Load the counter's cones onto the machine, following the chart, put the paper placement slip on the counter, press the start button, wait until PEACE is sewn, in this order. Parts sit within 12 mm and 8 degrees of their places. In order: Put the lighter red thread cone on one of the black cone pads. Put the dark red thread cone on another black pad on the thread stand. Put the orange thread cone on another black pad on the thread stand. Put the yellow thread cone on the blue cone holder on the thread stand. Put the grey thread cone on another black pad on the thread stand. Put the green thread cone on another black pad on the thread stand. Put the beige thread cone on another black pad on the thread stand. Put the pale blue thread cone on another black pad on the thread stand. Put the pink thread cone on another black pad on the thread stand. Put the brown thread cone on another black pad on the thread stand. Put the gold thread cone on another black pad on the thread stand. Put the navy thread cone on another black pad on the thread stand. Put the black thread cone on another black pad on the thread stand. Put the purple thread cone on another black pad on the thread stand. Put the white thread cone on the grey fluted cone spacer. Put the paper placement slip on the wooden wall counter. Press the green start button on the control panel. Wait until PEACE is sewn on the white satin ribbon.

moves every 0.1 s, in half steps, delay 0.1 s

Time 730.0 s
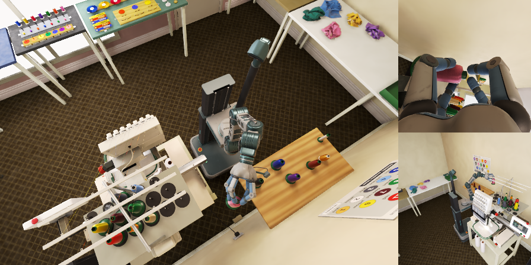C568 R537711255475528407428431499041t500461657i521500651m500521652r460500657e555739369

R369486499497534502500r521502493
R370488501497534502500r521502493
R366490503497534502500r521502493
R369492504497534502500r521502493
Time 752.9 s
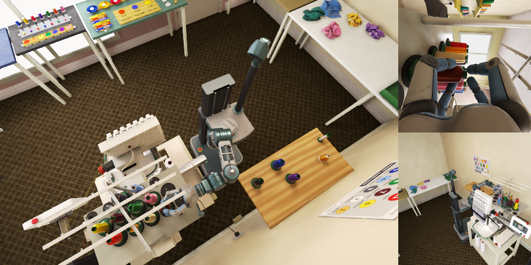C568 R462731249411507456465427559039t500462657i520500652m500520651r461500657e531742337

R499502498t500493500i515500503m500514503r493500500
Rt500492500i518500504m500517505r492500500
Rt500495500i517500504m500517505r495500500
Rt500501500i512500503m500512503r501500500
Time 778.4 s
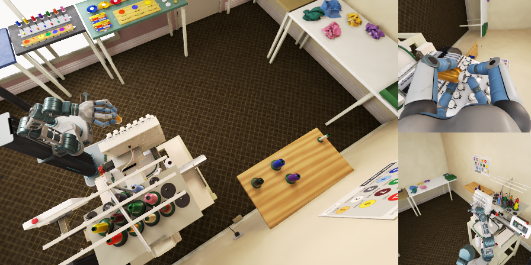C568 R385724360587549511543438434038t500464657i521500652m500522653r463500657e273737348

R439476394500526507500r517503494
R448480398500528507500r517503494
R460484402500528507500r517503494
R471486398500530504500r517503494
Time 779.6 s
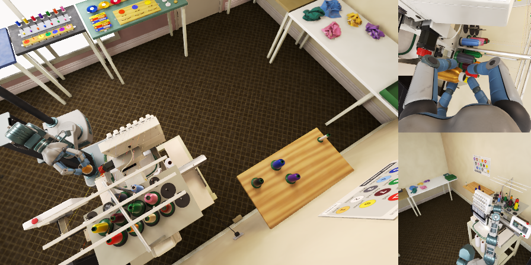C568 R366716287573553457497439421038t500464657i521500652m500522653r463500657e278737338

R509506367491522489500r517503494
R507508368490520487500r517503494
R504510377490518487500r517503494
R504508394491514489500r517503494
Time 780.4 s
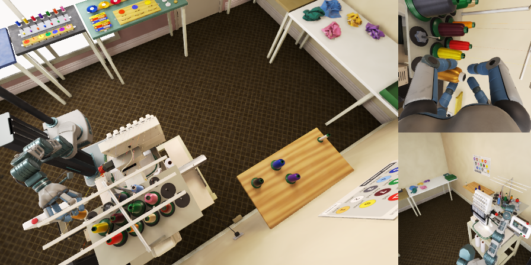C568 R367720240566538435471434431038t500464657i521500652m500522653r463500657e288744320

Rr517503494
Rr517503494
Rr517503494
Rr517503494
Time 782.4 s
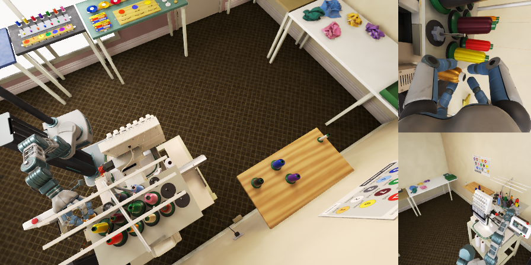C568 R369739237564544437474435428038t500464657i521500652m500522653r463500657e282742324

R500500500r517503494
Rr517503494
Rr517503494
Rt500505499r511502497
Rt500501500r502500500
Rt500498500i502500500m500502500r498500500
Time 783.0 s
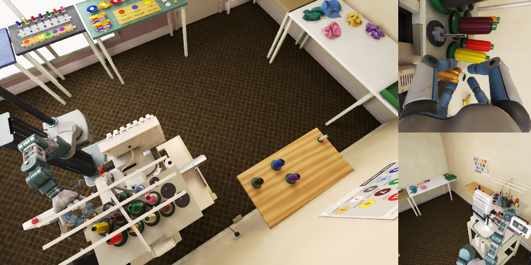C568 R369740237564544437474435428039t500464657i521500652m500522653r463500657e282742324

Rt500496500i504500501m500504501r496500500
Rt500493500i513500502m500513502r493500500
Rt500492500i516500504m500516504r493500500
Rt500496500i515500504m500515504r495500500
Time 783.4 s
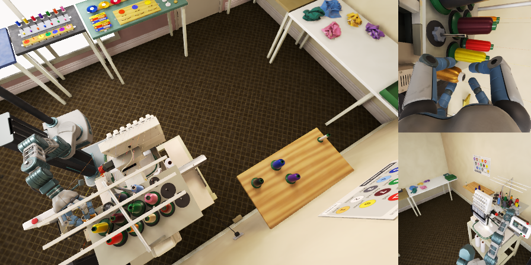C568 R369740237564544437474435428051t500458657i528500654m500528654r457500658e282742324

Ri511500503m500511503r500500499
Rt500501500i507500502r502500500
Rt500501500m500504501
Rt500501500
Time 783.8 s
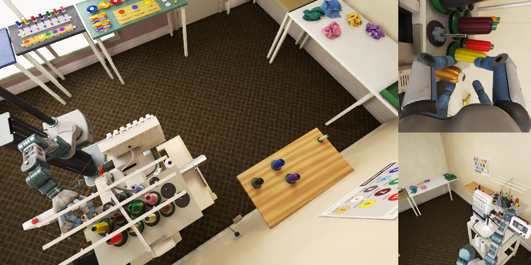C568 R369740237564544437474435428067t500456657i542500657m500542657r456500657e282742324

hold
Ri501500500m500501500
hold
R498490501
R498476501
R498454504497500495500
R496434505493500493500
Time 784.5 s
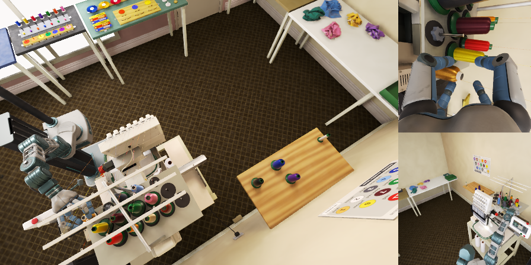C568 R369737237564544437474435428068t500456657i543500658m500543658r456500658e283742324

R493444526493496493500
R490470551495492496500
R484482581499488498500
R483482605500484500500
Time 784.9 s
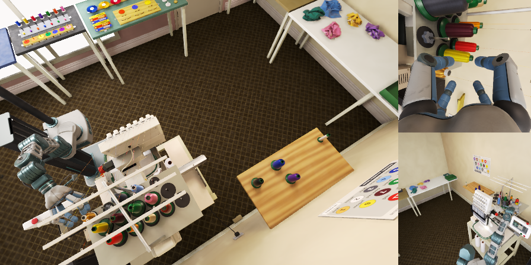C568 R368727242567539437473434430068t500456657i543500658m500543658r456500658e281741326

R486482622501480502500
R489480630501476502500t500497500i504500500m500504500r497500500e438490548
R489480634503474501500t500490500i510500500m500510500r490500500e440494540
R489480634503474501500e443498538
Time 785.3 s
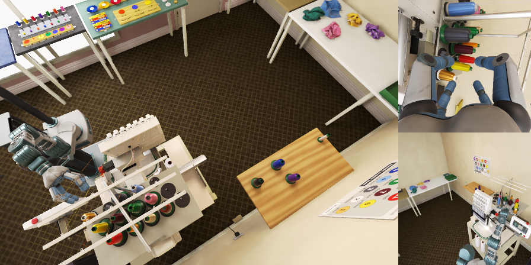C568 R365723267575538447483433427069t500456657i544500658m500544658r456500658e268737338

R491484637500474500500
R494490638499472498500
R498494636501470497500
R503496633501468497500
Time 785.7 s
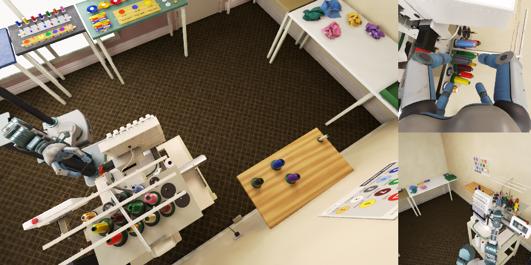C568 R363720296584537462496433426087t500447657i552500657m500553658r447500658e256737347

R513502631500468496500
R523506627500468496500
R531508617500468496500
R535510608501470494500
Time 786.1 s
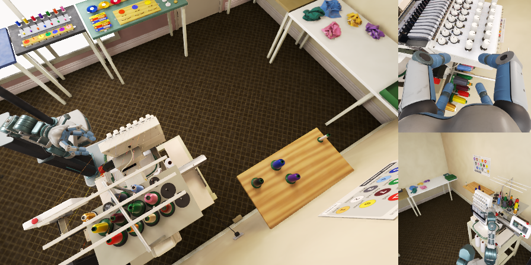C568 R365720320591535479508433426087t500447657i553500657m500553658r447500658e249740350

R544514605501472494500
R554516605501472494500
R567520604500472493500e535492485
R576524603500472493500e548488486
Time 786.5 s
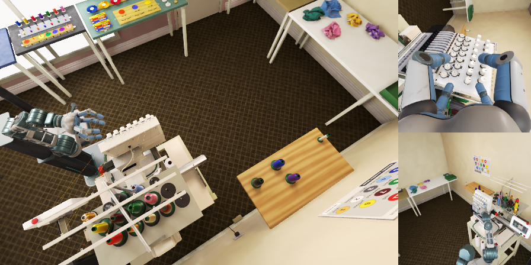C568 R375722347595530501522432430087t500447657i553500657m500553658r447500658e252741348

R582526602502474492500
R587528601502476492500
R579528592502478492500
R568524575503482493500
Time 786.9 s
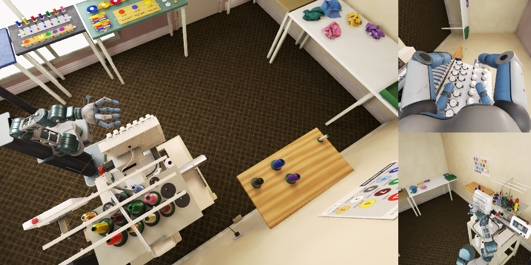C568 R392727369595525519531432434087t500447657i553500657m500553658r447500658e264738347

R551516555501486494500
R536512539501490494500
R518508522
hold
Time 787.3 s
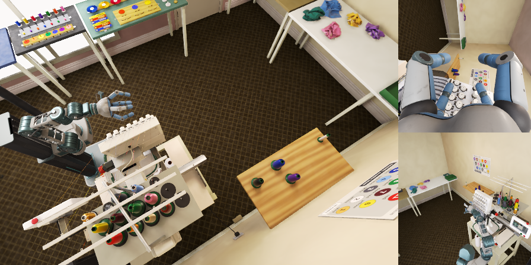C568 R403731382593521529536431437087t500447657i553500657m500553658r447500658e274737350

R500500500
hold
hold
B502500501
B508500505
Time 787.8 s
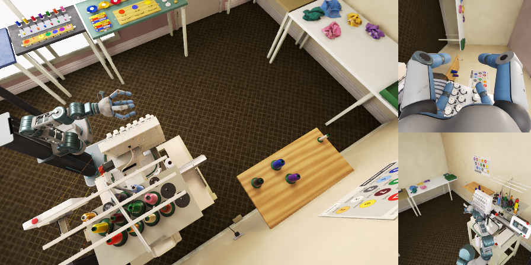C568 R404732383593521530535431437087t500447657i553500657m500553658r447500658e275737350

B517500512
B527501520
B537501527
R502500503 B545501531
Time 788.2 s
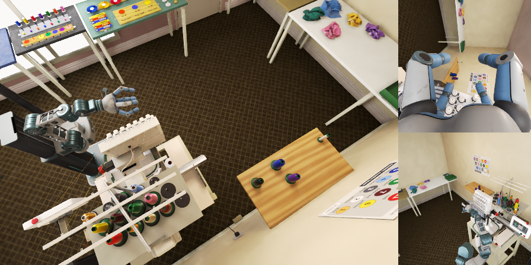C568 R409731392592521533538431438087t500447657i553500657m500553658r447500658e282737354

B552502535
R502500504 B558502540
B563502542
B566503544
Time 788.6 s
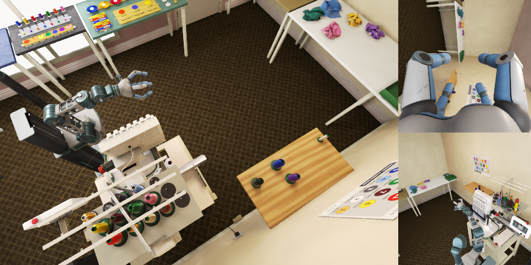C568 R426731421588521543544431443087t500447657i553500657m500553658r447500658e304737370

B567503547
B566503545
B564503543
B561503541
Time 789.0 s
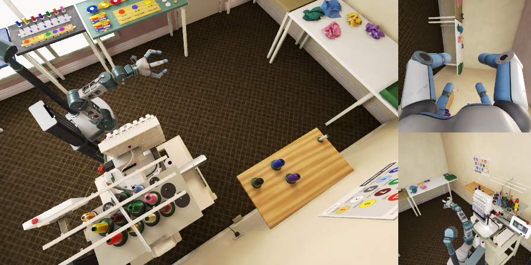C568 R443732462581521555552431449087t500447657i553500657m500553658r447500658e329737394

B557502537
B550502532
B542501529
B534501523
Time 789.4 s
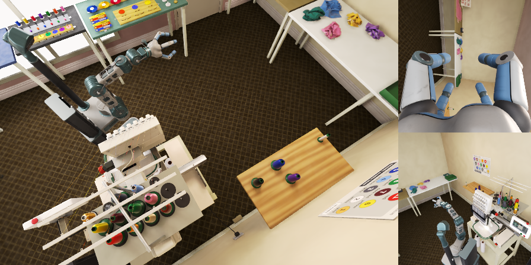C568 R452732495575521563557431455087t500447657i553500657m500553658r447500658e348737417

R497498496 B525501516
R500500496 B514501510
B506500502
B506500494
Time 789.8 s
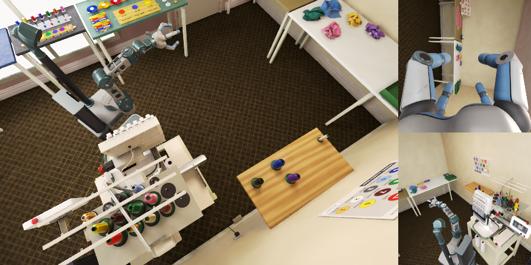C568 R456732516570521568560431459087t500447657i553500657m500553658r447500658e355737429

B513500485
B522500475
R504502502 B531499465
B539499456
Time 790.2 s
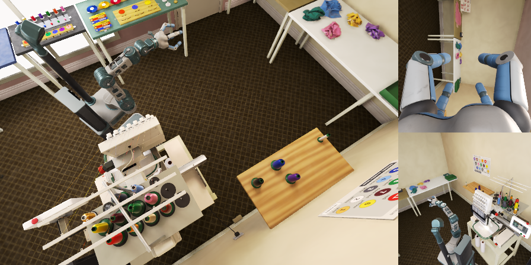C568 R462732515573521565558431457087t500447657i553500657m500553658r447500658e358737432

B546498449
R502502502 B552497442
B557497435
B561496432
